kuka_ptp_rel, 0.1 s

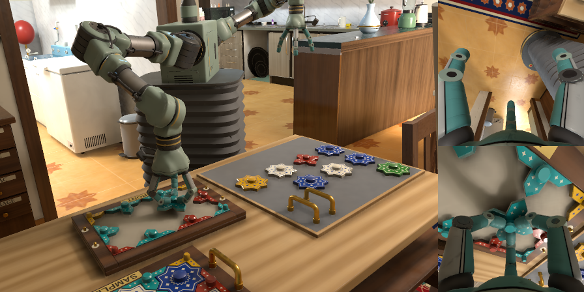R joints 63 120 -99 103 -101 66 100, 110 -658 40, 0 0 -100, 74 67 0, 17, tips 0 -18 131, 14 7 131, -14 8 131. L joints 118 50 -95 112 -109 122 -69, 420 243 299, 0 0 -100, 0 -100 0, 142, tips 0 82 147, 71 -41 147, -71 -41 147. Torso joints 340. Base. Camera 395 -1505 507, -18 92 -34, 98 17 -6

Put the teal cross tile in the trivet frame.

R: PTP_REL {A1 -0.04, A2 -0.10, A3 0.10, A4 0.06, A5 -0.07, A6 0.04, A7 0.18}
R: GRIP(2.2)
